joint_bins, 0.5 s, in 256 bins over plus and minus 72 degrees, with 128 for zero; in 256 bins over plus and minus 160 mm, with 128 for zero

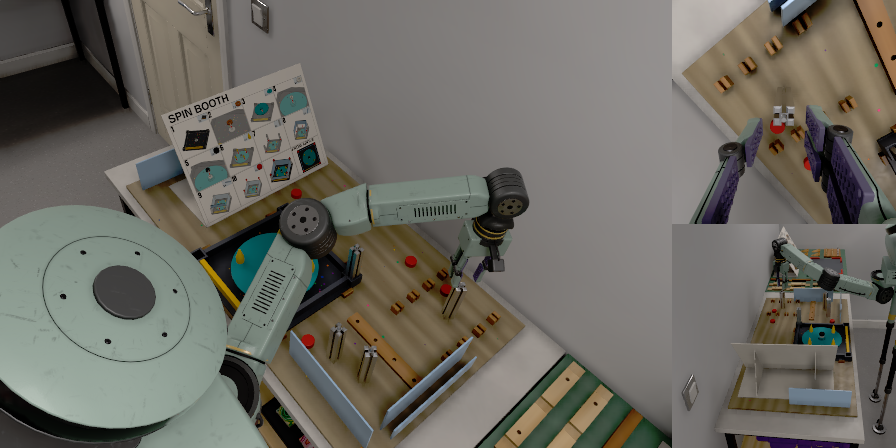R joints -34 113 81 71 71 106 82, 798 -49 176, 0 0 -100, -83 56 0, 41. Torso joints 610. Base. Camera 108 -318 1023, 48 47 -74, 77 -63 9

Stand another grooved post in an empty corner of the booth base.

126 123 130 135 131 123 127 87 128 128 128 128
